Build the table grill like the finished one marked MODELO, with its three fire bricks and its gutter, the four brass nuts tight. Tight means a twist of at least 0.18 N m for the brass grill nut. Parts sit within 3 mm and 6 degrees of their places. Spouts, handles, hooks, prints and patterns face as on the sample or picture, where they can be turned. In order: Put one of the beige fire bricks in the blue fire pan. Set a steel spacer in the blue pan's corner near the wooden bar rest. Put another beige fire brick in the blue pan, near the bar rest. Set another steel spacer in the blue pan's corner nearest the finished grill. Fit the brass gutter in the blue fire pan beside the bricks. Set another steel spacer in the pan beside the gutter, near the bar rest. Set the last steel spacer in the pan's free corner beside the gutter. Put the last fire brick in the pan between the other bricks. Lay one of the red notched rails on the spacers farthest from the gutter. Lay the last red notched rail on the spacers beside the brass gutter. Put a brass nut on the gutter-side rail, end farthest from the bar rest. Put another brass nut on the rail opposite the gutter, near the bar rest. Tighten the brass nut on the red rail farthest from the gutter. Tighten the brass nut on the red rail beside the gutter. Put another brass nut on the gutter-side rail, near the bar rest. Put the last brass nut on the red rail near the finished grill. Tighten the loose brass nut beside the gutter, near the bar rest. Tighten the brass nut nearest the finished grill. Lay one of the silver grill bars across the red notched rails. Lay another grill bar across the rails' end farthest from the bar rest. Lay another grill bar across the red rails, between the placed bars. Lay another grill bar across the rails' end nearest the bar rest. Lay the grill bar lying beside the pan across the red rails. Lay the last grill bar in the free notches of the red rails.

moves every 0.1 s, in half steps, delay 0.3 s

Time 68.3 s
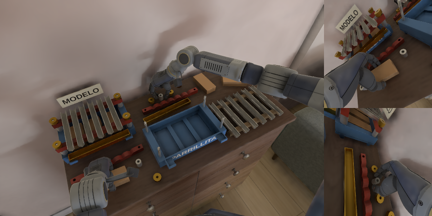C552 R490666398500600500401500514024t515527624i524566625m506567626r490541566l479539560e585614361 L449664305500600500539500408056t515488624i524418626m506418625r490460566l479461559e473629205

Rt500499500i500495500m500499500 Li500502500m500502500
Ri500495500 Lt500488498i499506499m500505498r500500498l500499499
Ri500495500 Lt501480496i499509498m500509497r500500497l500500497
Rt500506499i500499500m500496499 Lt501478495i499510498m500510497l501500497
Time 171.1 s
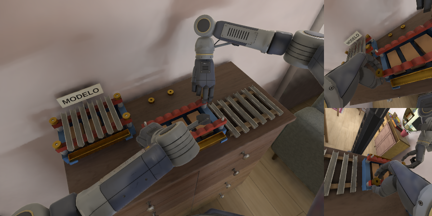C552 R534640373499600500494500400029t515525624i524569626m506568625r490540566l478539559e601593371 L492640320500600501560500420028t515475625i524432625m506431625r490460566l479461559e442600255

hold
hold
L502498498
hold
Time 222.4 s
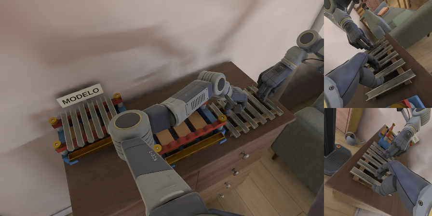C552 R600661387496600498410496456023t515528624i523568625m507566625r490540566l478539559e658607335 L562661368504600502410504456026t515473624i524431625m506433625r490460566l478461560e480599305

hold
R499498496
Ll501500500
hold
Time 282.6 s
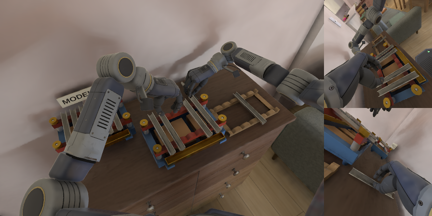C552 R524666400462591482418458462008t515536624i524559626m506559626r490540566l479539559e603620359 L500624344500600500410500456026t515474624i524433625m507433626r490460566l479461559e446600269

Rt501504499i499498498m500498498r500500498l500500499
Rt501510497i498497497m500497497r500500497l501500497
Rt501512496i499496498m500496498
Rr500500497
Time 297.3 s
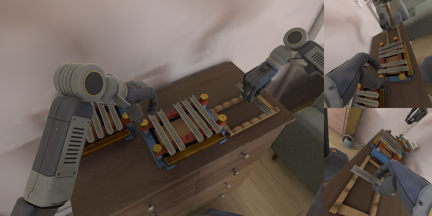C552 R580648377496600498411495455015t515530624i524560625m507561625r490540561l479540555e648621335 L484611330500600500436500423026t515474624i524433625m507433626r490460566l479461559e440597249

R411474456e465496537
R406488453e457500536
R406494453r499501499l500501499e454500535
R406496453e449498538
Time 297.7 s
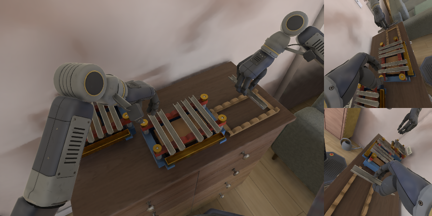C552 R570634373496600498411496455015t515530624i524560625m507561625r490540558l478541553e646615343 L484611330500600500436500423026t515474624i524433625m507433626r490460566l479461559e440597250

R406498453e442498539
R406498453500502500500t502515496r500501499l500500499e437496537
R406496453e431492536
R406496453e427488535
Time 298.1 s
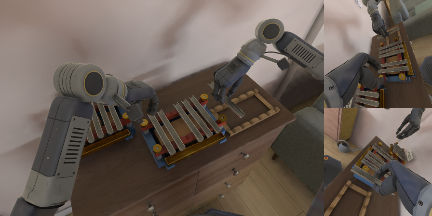C552 R546633362496600498411496455015t515530624i524560625m507561625r490542557l478542552e636615352 L484611330500600500436500423026t515474624i524433625m507433626r490460566l479461559e440597249

R407498455e424488531
R409504456e421490524
R417510459e425494514
R443522471e450504504
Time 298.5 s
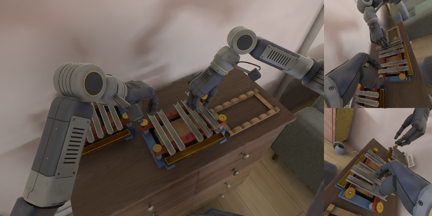C552 R524632352497600498411496455015t515530624i524560625m507561625r490542556l478542551e620613360 L484611330500600500436500423026t515474624i524433625m507433626r490460566l479461559e440597249

R472530486e478512495
R493522494
hold
R504500501
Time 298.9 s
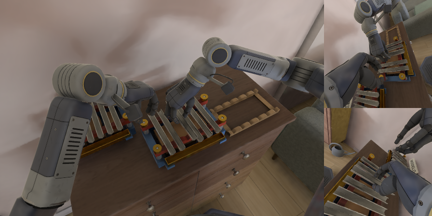C552 R509635345497600498411496455015t515530624i524560625m507561625r490542556l478542551e605611364 L484611330500600500436500423026t515474624i524433625m507433626r490460566l479461559e440597249

hold
hold
hold
hold
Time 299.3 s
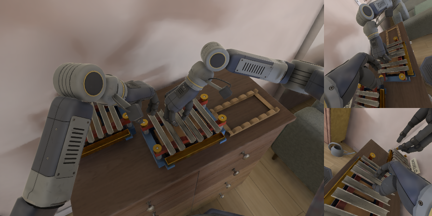C552 R508638344496600498411496456015t515530624i524560625m507561625r490542556l478542551e604613363 L484611330500600500436500423026t515474624i524433625m507433626r490460566l479461559e440597249

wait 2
R504500499
hold
R502498498
hold
R500498498
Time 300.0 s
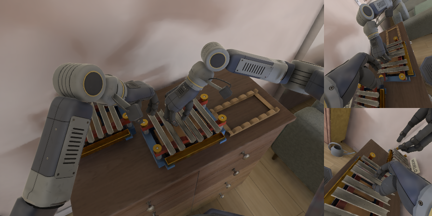C552 R508638345496600498411496456015t515530624i524560625m507561625r490542556l478542551e605613363 L484611330500600500436500423026t515474624i524433625m507433626r490460566l479461559e440597249

R500502498500504500500
R498506498
R498510498
R500512498502502500500
R502508498
R502504498
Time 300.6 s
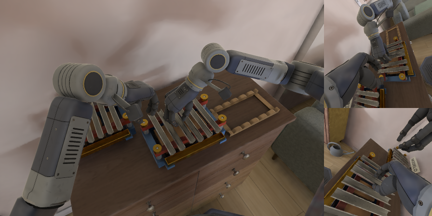C552 R507639344496600498410496457015t515530624i524560625m507561625r490542556l478542551e605614363 L484611330500600500436500423026t515474624i524433625m507433626r490460566l479461559e440597249

hold
R502500498
hold
hold
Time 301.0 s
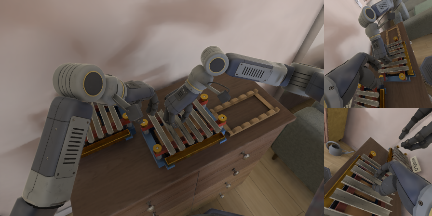C552 R507641344496600499409496458015t515530624i524560625m507561625r490542556l478542551e605615362 L484611330500600500436500423026t515474624i524433625m507433626r490460566l479461559e440597249

R502500498t502512497i499494498m499495498r500501500
R502502498t501504499i500498499m500498499r500501500
Rt500499500i500501500m500501500r500499500
Rt500498500i500502500m500502500r500499500
Rt500496500i500503500m500504500
R504498499i500503500
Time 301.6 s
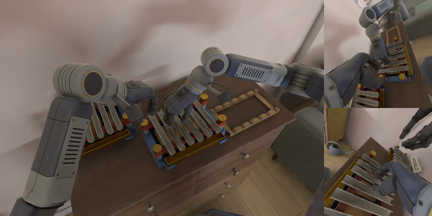C552 R507642344496600499409496458016t515530624i525560625m506561625r490543556l478542551e605615362 L484611330500600500436500423026t515474624i524433625m507433626r490460566l479461559e440597249

Rt500496500m500504500
R504492501t500495501
R512466503500504500500t500494501i500502500m500503501
R522440503500512500500t499494501m500501501
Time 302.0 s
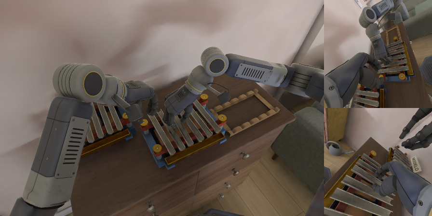C552 R507642344496600499409496458019t515529624i525563625m507563624r490542556l478542551e605615362 L484611330500600500436500423026t515474624i524433625m507433626r490460566l479461559e440597249

R538426506500522498500t500498500i500503500r500500502l500499501e523466517
R551426509501530496500t500502500r500499504l501499504e535462516
R557428510501534496500t500503500i499501500m500501500l501497504e538464512
R557430510501534496500i499500500r500499506l501499505e536462512
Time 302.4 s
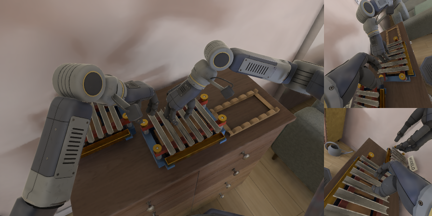C552 R510635345496600499408496462027t515524624i525565625m507566625r490542556l478542551e606613363 L484611330500600500436500423026t515474624i524433625m507433626r490460566l479461559e440597249

R553436509501532496500r500499505
R545448510500526498500r500499504l500500503
R526470504498514498500r500500502
R508490500r500500502l500500502
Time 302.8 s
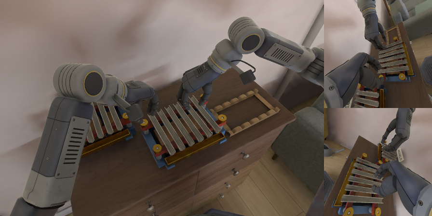C552 R522619347498600500401498486026t515526624i524567625m507567625r490541561l478539555e615604366 L484611330500600500436500423026t515474624i524433625m507433626r490460566l479461559e440597249

R500498498500500500500
hold
Rl501500501
hold
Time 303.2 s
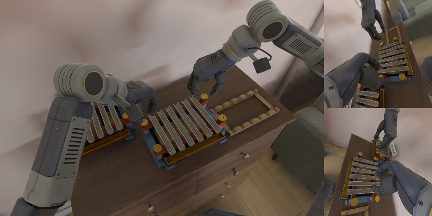C552 R528611349500600500400500498026t515526624i524567625m507567625r490540565l478539558e618600367 L484611330500600500436500423026t515474624i524433625m507433626r490460566l479461559e440597249

hold
hold
hold
hold
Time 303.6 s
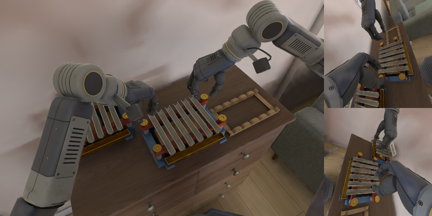C552 R528611349500600500400500498026t515526624i524567625m507567625r490540566l479539559e618600367 L484611330500600500436500423026t515474624i524433625m507433626r490460566l479461559e440597249

hold
hold
hold
hold
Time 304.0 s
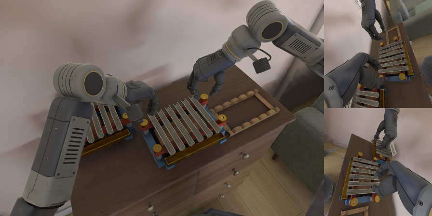C552 R528611349500600500400500498026t515526624i524567625m507567625r490540566l479539559e618600367 L484611330500600500436500423026t515474624i524433625m507433626r490460566l479461559e440597249

done
